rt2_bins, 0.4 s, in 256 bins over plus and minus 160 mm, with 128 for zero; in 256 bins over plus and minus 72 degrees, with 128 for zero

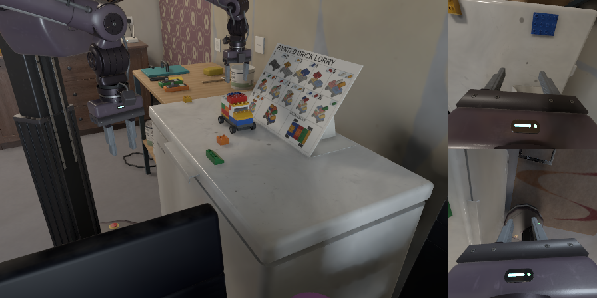R 362 -230 123, 0 0 -100, -50 -86 0, 38. L 442 482 110, 0 -1 -100, 72 69 0, 72. Base. Camera 802 -813 475, -27 84 -46, 95 31 0

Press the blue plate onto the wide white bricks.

0 128 128 128 128 128 128 166 108 195 86 128 128 128 87 128 128 128
